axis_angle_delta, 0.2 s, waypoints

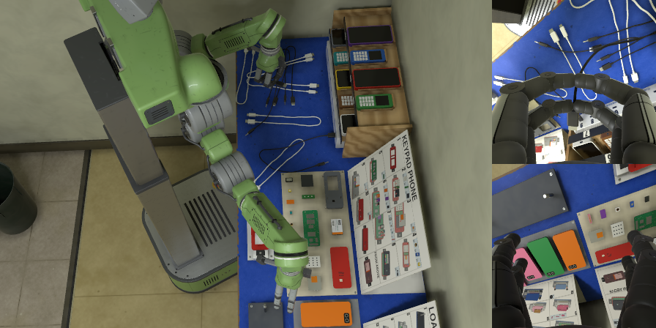R 98 -601 1007, 0 0 -100, 70 71 0, 126, tips 18 -74 147, 18 74 147, -18 74 147, -18 -74 147. L 376 18 1001, -6 -4 -100, 88 47 -7, 0, tips 18 6 129, 18 -5 129, -18 -8 131, -18 7 131. Base. Camera -124 -968 2527, 17 44 -88, 88 -47 -6

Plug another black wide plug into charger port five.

right position: 0.0 0.0 0.0; index: 0.0 0.0 0.0; middle: 0.0 0.0 0.0; ring: 0.0 0.0 0.0
left position: 2.2 1.2 -2.6; rotation: 0.03 0.00 1.00 18.8; thumb: 0.0 -0.9 -0.6; index: 0.0 1.3 -0.9; middle: 0.0 1.7 -1.1; ring: 0.0 -1.6 -1.1
base: 0.0 0.0 0.0
